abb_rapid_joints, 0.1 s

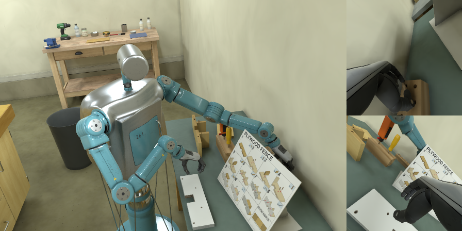R joints 35 9 -59 121 18 -87 23, 355 66 118, 3 4 -100, 66 75 5, 40, tips 15 19 124, 21 74 125, 4 75 126. L joints 60 25 -28 34 40 -47 -14, 675 394 37, 1 10 -100, -100 9 0, 14, tips 17 -26 107, 17 -66 108, 6 -44 66. Torso joints 331. Base. Camera 1045 -877 1055, -56 68 -47, 79 60 -8
T_ROB_R: MoveAbsJ [35.1,9.2,-59.2,120.8,18.5,-87.1,23.1], vmax, fine, tool0;
T_ROB_R: g_MoveTo 40.2;
T_ROB_R: Set_thumb [15.1,19.2,124.2];
T_ROB_R: Set_index [20.8,74.0,125.2];
T_ROB_R: Set_middle [4.3,74.8,125.5];
T_ROB_L: MoveAbsJ [60.1,24.6,-28.1,34.1,39.9,-46.6,-14.2], vmax, fine, tool0;
T_ROB_L: g_MoveTo 13.9;
T_ROB_L: Set_thumb [17.4,-25.9,106.6];
T_ROB_L: Set_index [17.3,-65.8,108.1];
T_ROB_L: Set_middle [6.0,-43.8,66.1];
Set_torso [330.7];
Set_base [0.0,0.0,0.0];

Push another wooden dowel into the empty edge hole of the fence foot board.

T_ROB_R: g_MoveTo 40.7;
T_ROB_R: Set_thumb [15.2,19.1,124.2];
T_ROB_R: Set_index [20.7,73.9,125.2];
T_ROB_R: Set_middle [4.2,75.3,125.3];
T_ROB_L: MoveAbsJ [59.8,25.1,-28.2,36.0,39.5,-47.8,-13.2], vmax, fine, tool0;
T_ROB_L: g_MoveTo 10.7;
T_ROB_L: Set_thumb [16.4,-27.5,105.7];
T_ROB_L: Set_index [18.4,-62.5,106.8];
T_ROB_L: Set_middle [6.0,-44.8,64.5];
